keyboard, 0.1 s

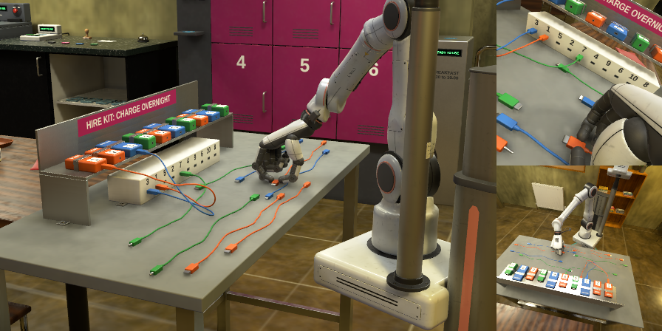R 77 582 1828, -7 98 -17, -94 -1 35, 1, tips 25 50 154, 26 83 156, 9 61 102, -14 57 91, -30 56 82. Base. Camera 1401, 0 28 96, 100 0 0

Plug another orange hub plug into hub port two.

> x1 thumb 0 1 -1 index 0 -1 0 middle 0 1 -3 ring 0 0 -2 little 0 1 -3
